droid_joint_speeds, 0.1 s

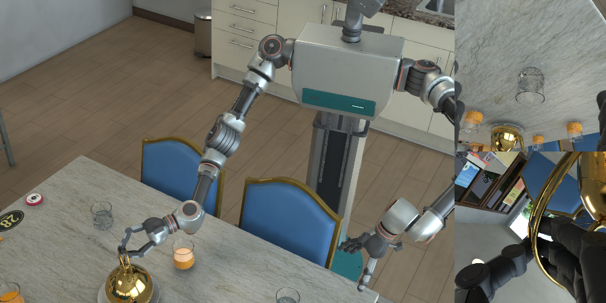R joints 46 18 -38 33 -56 -45 -26, 843 -499 197, 74 -66 -16, 39 61 -69, 0, tips 0 -1 142, 23 10 146, 0 7 146, -23 14 145. L joints 92 38 -122 74 -59 41 46, 663 185 193, 19 -39 -90, 90 44 0, 126, tips 0 76 145, 23 -74 147, 0 -74 147, -23 -74 147. Torso joints 783. Base. Camera 1875 194 1490, -75 -26 -61, -34 94 2

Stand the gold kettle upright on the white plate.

[0.07, -0.05, -0.08, -0.23, -0.08, 0.06, 0.19, 1.00, 0.000, 0.000, 0.000, 0.000, 0.000, 0.000, 0.000, 0.000, 0.000, 0.000, 0.000, 0.000, -0.01, -0.01, 0.00, -0.02, 0.01, 0.00, -0.01, 0.00, 0.000, 0.000, 0.000, 0.000, 0.000, 0.000, 0.000, 0.000, 0.000, 0.000, 0.000, 0.000, 0.000, 0.000, 0.000, 0.00]
